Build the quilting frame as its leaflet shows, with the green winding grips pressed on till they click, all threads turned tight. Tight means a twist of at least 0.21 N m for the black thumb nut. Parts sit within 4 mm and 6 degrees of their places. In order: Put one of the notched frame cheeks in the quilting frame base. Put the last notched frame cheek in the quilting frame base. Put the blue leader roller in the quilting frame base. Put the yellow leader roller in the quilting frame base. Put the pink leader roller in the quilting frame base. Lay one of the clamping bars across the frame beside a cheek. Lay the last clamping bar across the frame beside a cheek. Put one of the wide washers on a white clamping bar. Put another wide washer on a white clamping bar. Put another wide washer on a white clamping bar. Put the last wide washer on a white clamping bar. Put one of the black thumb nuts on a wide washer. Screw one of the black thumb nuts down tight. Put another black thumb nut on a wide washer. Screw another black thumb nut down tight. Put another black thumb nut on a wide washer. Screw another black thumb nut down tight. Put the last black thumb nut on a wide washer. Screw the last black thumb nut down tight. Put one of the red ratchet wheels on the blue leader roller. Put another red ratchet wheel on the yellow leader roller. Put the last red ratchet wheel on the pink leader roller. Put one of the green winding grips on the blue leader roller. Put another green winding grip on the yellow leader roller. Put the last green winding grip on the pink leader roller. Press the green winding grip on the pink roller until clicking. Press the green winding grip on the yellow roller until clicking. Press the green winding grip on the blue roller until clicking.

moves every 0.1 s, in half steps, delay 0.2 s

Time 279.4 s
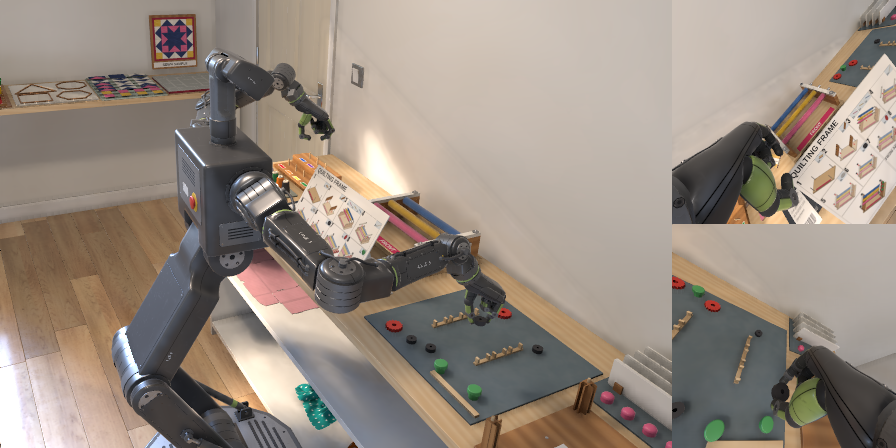C526 R599716587500600500598500521012t515528624i515564625m507545563r490543556l478541551e517669536 L488670749501600500403501477016t517474607i517431608m506456574r490460566l478461560e400658771

B496489575
B496488578
B496488580
B496488582
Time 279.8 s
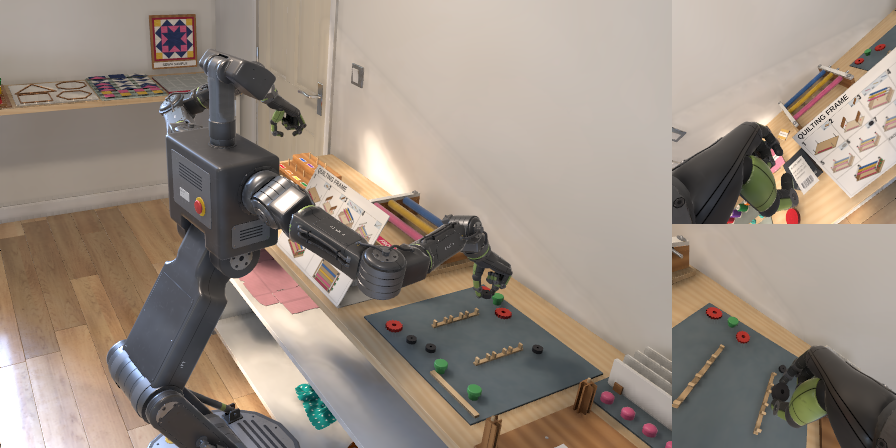C526 R608716620500600500591500541012t515528624i515564625m507545563r490543556l478541551e539669553 L464670754501600500410501456016t517474607i517431608m506456574r490460566l478461560e373658756

B496488583
B495488583
B495488582
B496489579
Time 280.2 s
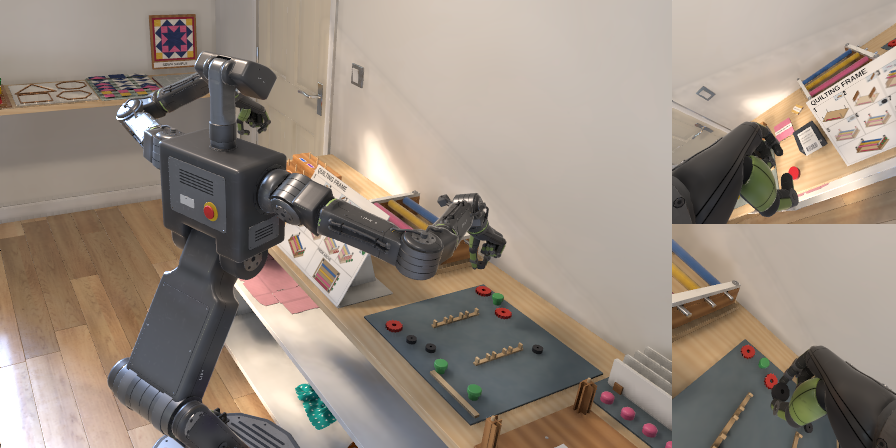C526 R609716658500600500578500563012t515528624i515564625m507545563r490543556l478541551e559669577 L437670752501600500424501435016t517474607i517431608m506456574r490460566l478461560e347658732

B496489577
B496489573
B497490569
B497491564
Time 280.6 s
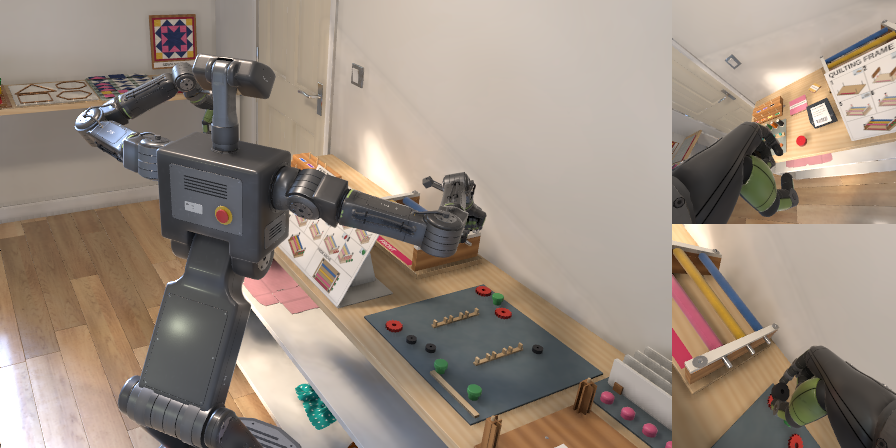C526 R602716690500600500563500578012t515528624i515564625m507545563r490543556l478541551e569669597 L414670746501600500439501421016t517474607i517431608m506456574r490460566l478461560e333658712

B497492559
B497492553
B497493545
B498495537
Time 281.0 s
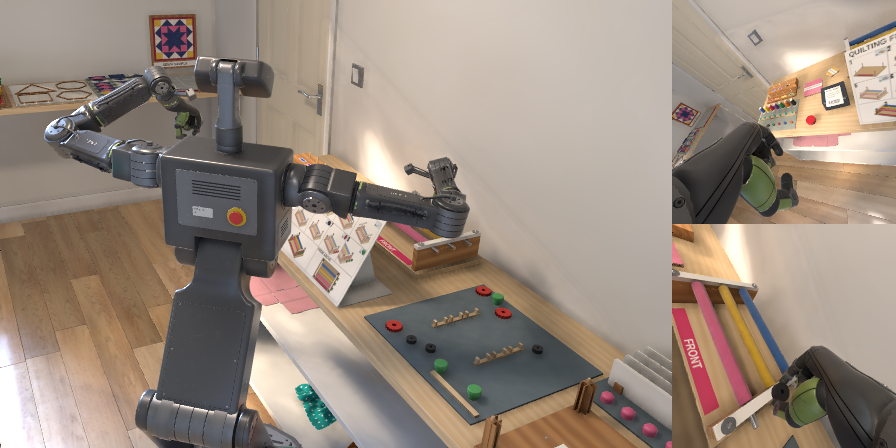C526 R589716722500600500545500589012t515528624i515564625m507545563r490543556l478541551e577669625 L393670735501600500458501409016t517474607i517431608m506456574r490460566l478461560e321658681

B498496529
B499497522
B499498514
Rt502512497i502489497
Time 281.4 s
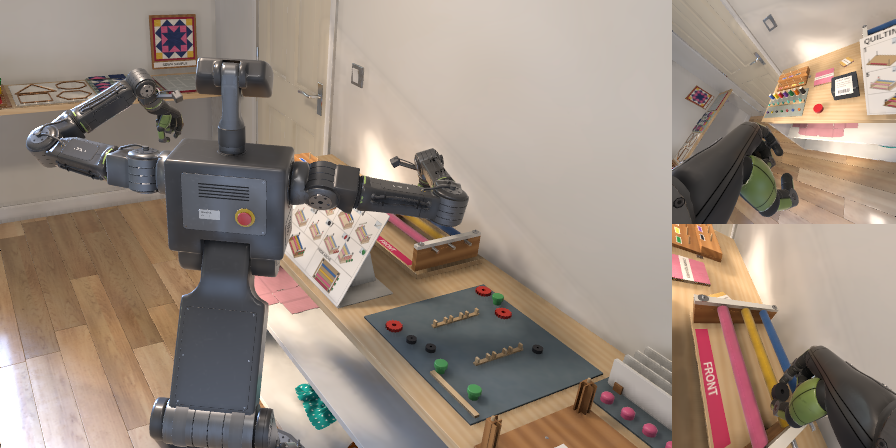C526 R580716735500600500535500594012t515528624i515564625m507545563r490543556l478541551e578669637 L383670728501600500468501405016t517474607i517431608m506456574r490460566l478461560e318658668

hold
hold
R524500495500514500500 B500500501
R554504494500530500500
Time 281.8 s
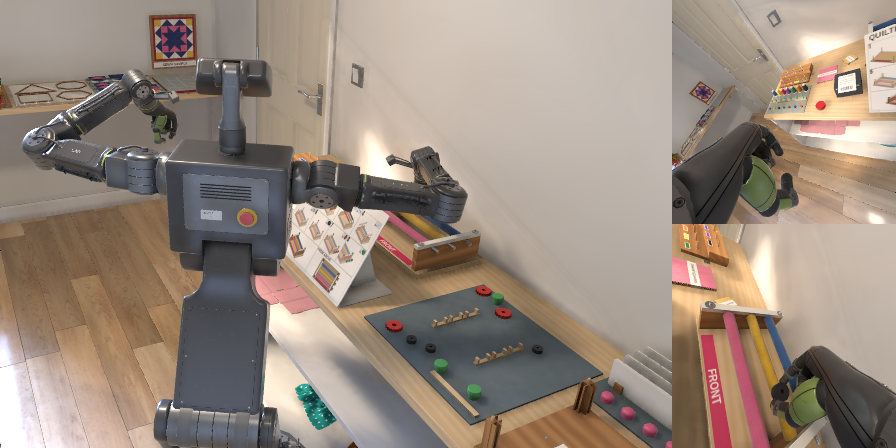C526 R578716737500600500533500594012t516528624i515564625m507545563r490543556l478541551e578669638 L382670727501600500469501405016t517474607i517431608m506456574r490460566l478461560e317658667

R584512489500548500500
R605518486500562500500
R617516486500568498500
R621508488500568498500
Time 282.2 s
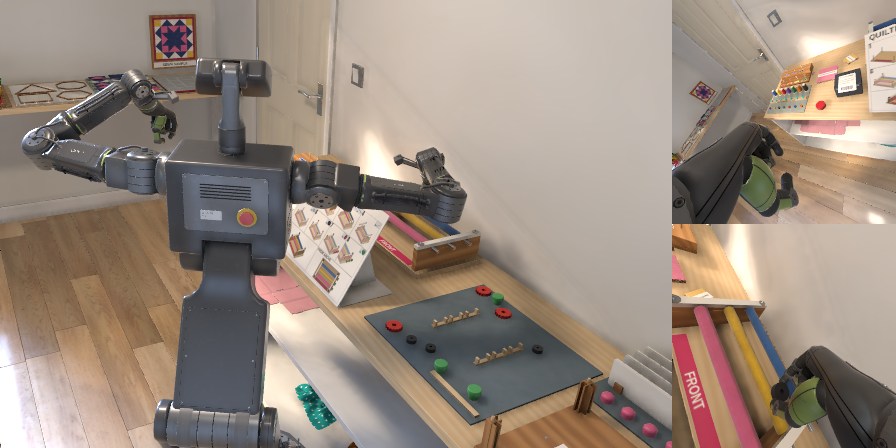C526 R592718736499600500557500582012t516528624i515564625m507545563r490543556l478541551e578671639 L382670726501600500469501405016t517474607i517431608m506456574r490460566l478461560e317658667

R620504490500568498500
R610504492500564498500
R576512493500550498500
R542518496500534498500
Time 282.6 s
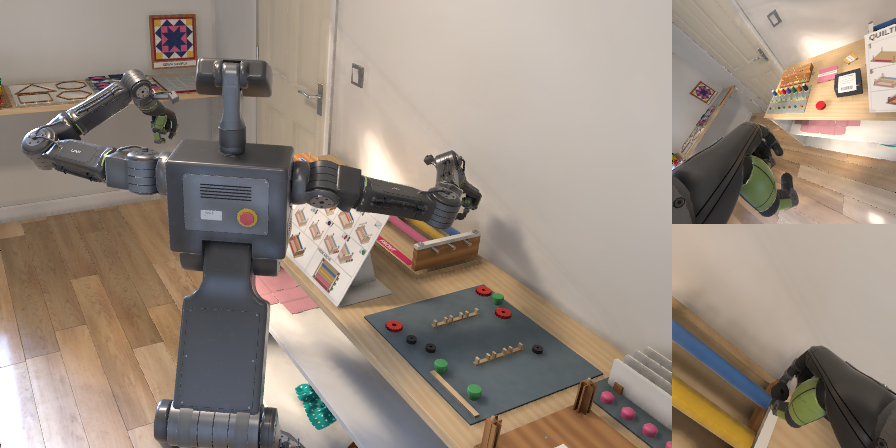C526 R618721734499600500590501544012t516528624i515564625m507545563r490543556l478541551e574678650 L382670726501600500469501405016t517474607i517431608m506456574r490460566l478461560e317658667

R518512497500518496500t499512497
R504502498
R498496498500502498500
hold
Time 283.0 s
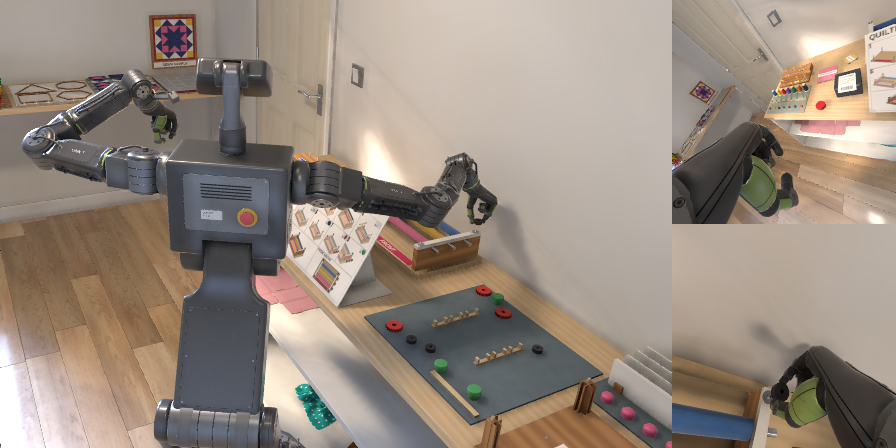C526 R626724733500600500597500524012t515528624i515564625m507545563r490543556l478541551e572681656 L382670727501600500469501405016t517474607i517431608m506456574r490460566l478461560e317658667

hold
hold
hold
hold
hold
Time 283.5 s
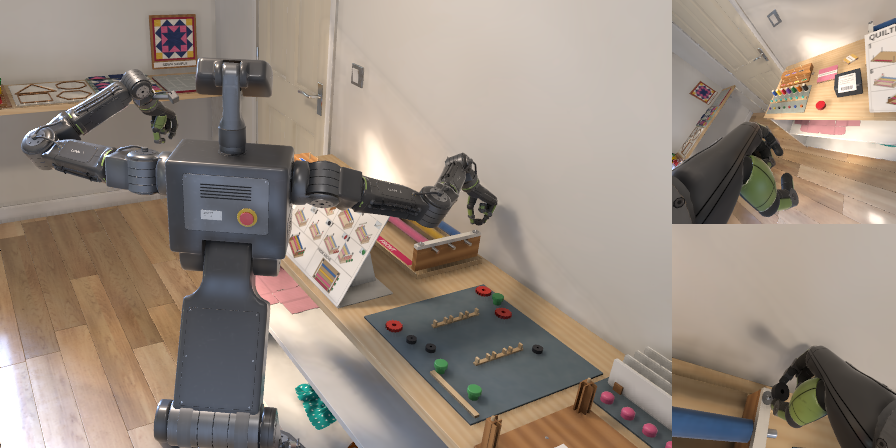C526 R626724733500600500597500523012t515528624i515564625m507545563r490543556l478541551e572681656 L382670726501600500469501405016t517474607i517431608m506456574r490460566l478461560e317658667

hold
R494504500
R490510502t501512497
R490514502
R494512498
R496506498
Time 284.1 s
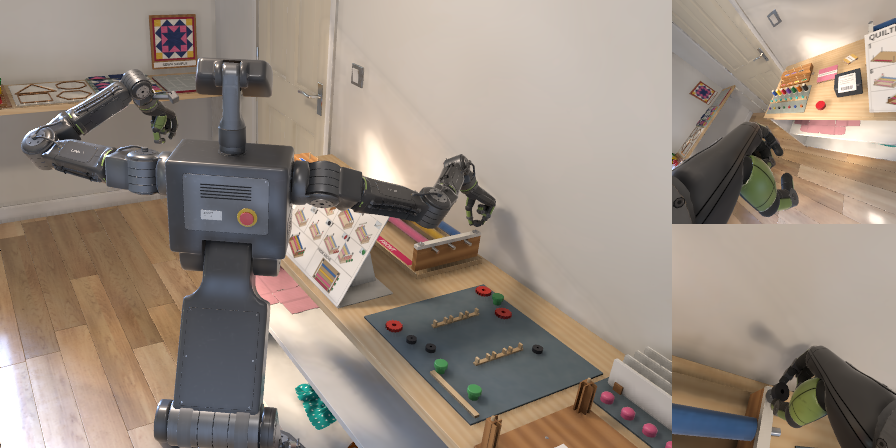C526 R625726734500600500597500523012t515528624i515564625m507545563r490543556l478541551e571681656 L382670726501600500469501405016t517474607i517431608m506456574r490460566l478461560e317658667

hold
R498496498
hold
hold
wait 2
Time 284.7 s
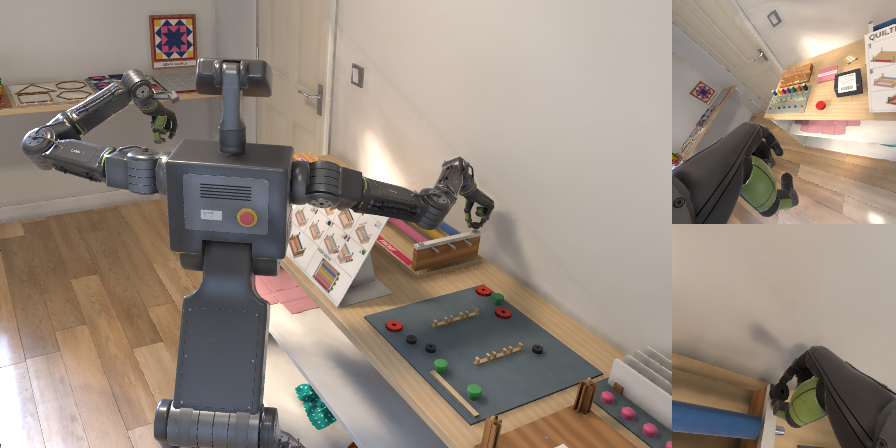C526 R625728734500600500597500523012t515528624i515564625m507545563r490543556l478541551e571682656 L382670726501600500469501405016t517474607i517431608m506456574r490460566l478461560e317658667

R500496496
hold
R498496498
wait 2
R498498498t502512497
R498502498
R500504498
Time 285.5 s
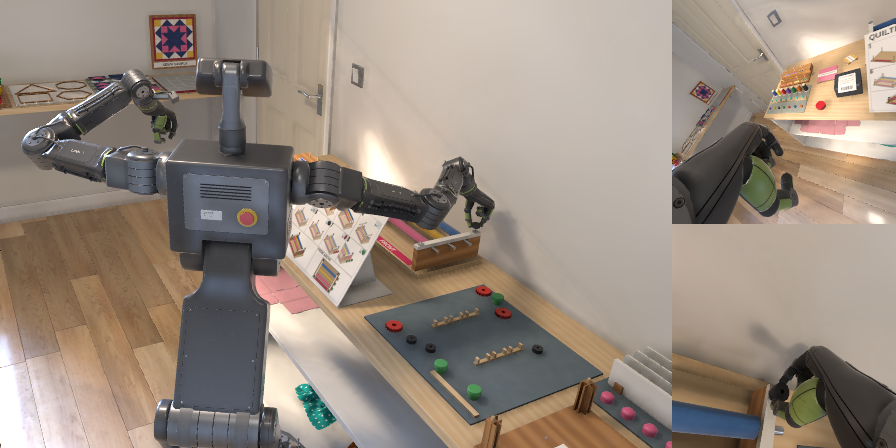C526 R625728734500600500597500523012t515528624i515564625m507545563r490543556l478541551e571682656 L382670726501600500469501405016t517474607i517431608m506456574r490460566l478461560e317658667

R500504498
R500504496
R500506496
R498496498
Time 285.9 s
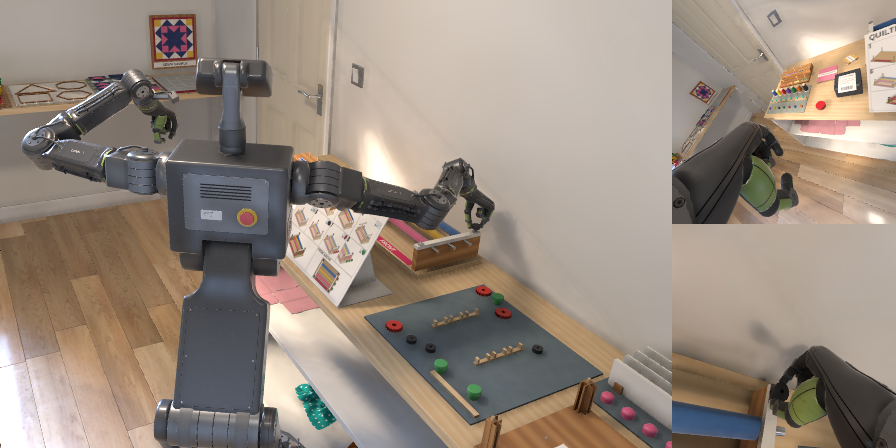C526 R625729734500600500597500523012t516528624i515564625m507545563r490543556l478541551e571682656 L382670726501600500469501405016t517474607i517431608m506456574r490460566l478461560e317658667

R500496496
hold
R498492498
hold
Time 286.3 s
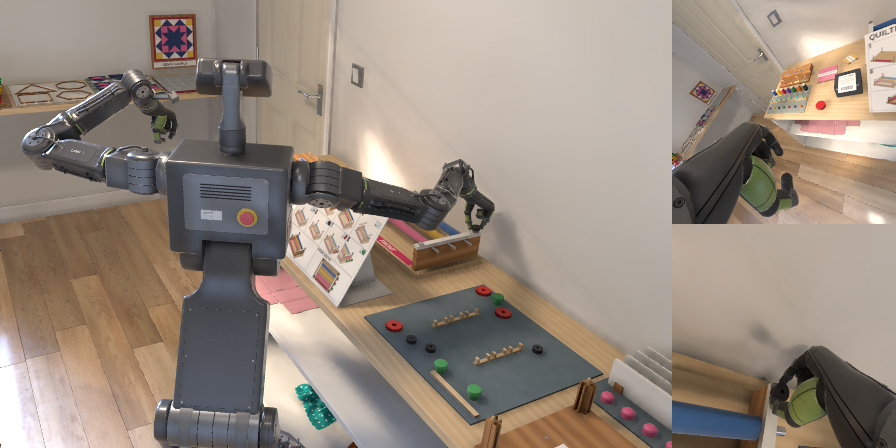C526 R625730733500600500597500523012t516528624i515564625m507545563r490543556l478541551e571683656 L382670726501600500469501405016t517474607i517431608m506456574r490460566l478461560e317658667

hold
R498494500
R498494504
hold
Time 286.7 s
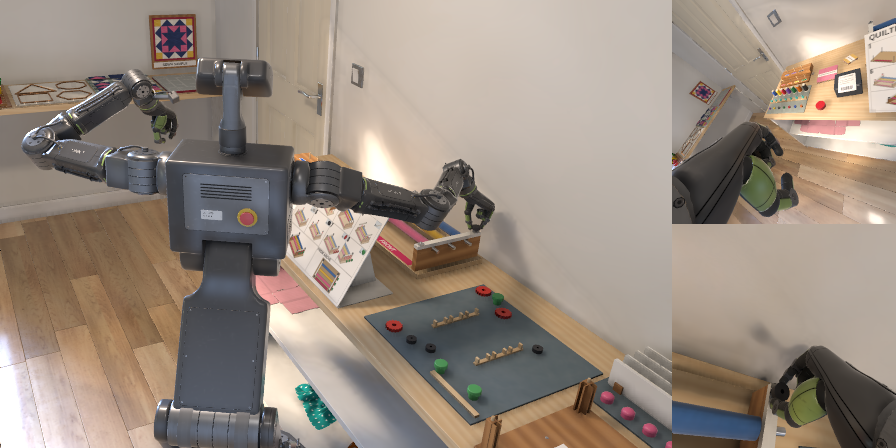C526 R625729734500600500597500523012t516528624i515564625m507545563r490543556l478541551e571683656 L382670726501600500469501405016t517474607i517431608m506456574r490460566l478461560e317658667

hold
Rt499512497
hold
hold
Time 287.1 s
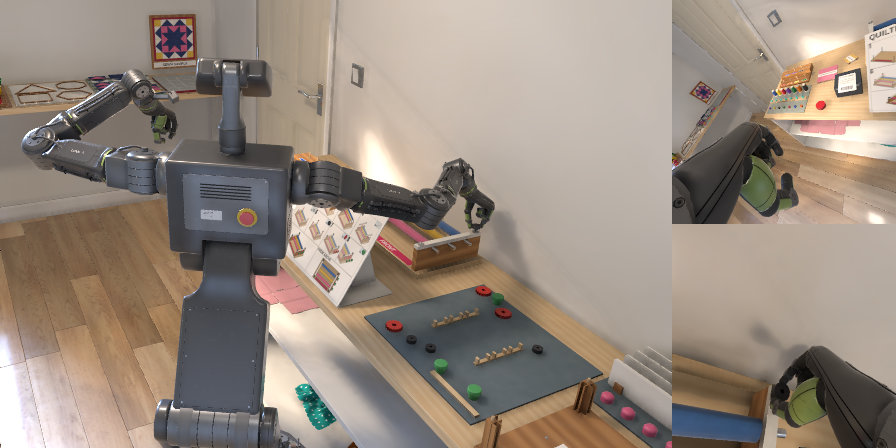C526 R625729734500600500597500523012t516528624i515564625m507545563r490543556l478541551e571683657 L382670726501600500469501405016t517474607i517431608m506456574r490460566l478461560e317658667

hold
hold
hold
R498498498
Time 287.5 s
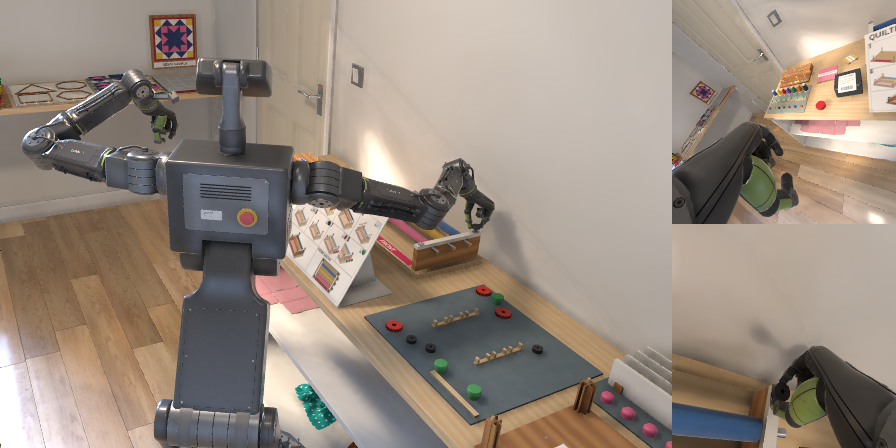C526 R625729734500600500597500523012t515528624i515564625m507545563r490543556l478541551e571683657 L382670726501600500469501405016t517474607i517431608m506456574r490460566l478461560e317658667

hold
hold
R498488498
R500476496
